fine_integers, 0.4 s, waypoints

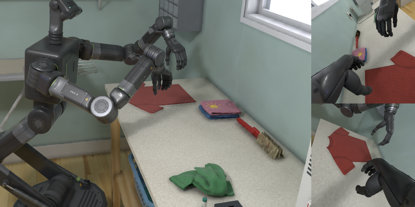R 530 -66 1003, 0 1 -100, 24 97 1, 48, tips 15 17 124, 21 79 125, 4 81 126, -13 80 122, -28 81 109. L 581 181 1044, 0 -1 -100, -71 71 0, 70, tips 15 -4 125, 21 -89 125, 4 -89 125, -12 -89 122, -28 -92 108. Base. Camera 677 -1661 1638, -9 91 -40, 99 11 3
53045,-6614,100308,-3841,-31176,-113,4776,1520,1684,12435,2130,7851,12526,404,8068,12574,-1270,7958,12199,-2778,8113,10926,58128,18121,104401,12018,-29003,72,7005,1454,-390,12459,2126,-8904,12535,377,-8885,12511,-1235,-8941,12200,-2791,-9198,10815,0,0,0

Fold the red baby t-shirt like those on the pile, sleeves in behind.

50446,-1227,93649,3594,-31149,-234,4812,1540,1492,12410,2131,7786,12525,403,7845,12540,-1273,7935,12197,-2778,8042,10924,58057,18117,104455,12025,-29012,72,6964,1461,-399,12462,2123,-8922,12534,381,-8902,12513,-1232,-8908,12198,-2779,-9198,10816,-13,-6,-1
